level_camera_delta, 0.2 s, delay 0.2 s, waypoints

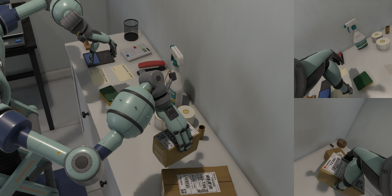R 117 814 699, 10 99 8, 59 1 -81, 74, tips 15 2 125, 21 92 126, 4 92 125, -12 92 121. L -167 792 1103, 0 100 0, -86 0 -52, 84, tips 15 3 124, 21 -96 125, 4 -96 126, -12 -97 121. Camera 1012, 1 68 74, 100 -2 0

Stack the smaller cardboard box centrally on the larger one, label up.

R540500444499535499486t500530498i500484500m500492499r500496500 L500501500500500500501t500501500i500500500m500500500r500499500
